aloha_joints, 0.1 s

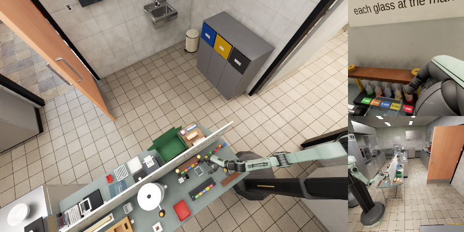R joints -98 14 89 -24 -53 87, 32 683 129, -36 59 -72, 85 52 0, 50, tips 20 9 149, 20 103 150, 8 52 90, -13 49 80. Torso joints 711. Base. Camera -69 895 1353, 42 3 -91, -1 -100 -4
[-1.702, 0.244, 1.559, -0.416, -0.930, 1.511, 0.43, 0.020, 0.009, 0.149, 0.020, 0.103, 0.150, 0.008, 0.052, 0.090, -0.013, 0.049, 0.080, 0.711, 0.000, 0.000, 0.000]

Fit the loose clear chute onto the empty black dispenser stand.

[-1.705, 0.282, 1.459, -0.442, -0.875, 1.549, 0.44, 0.020, 0.009, 0.149, 0.020, 0.103, 0.150, 0.008, 0.053, 0.089, -0.013, 0.049, 0.079, 0.711, 0.000, 0.000, 0.000]
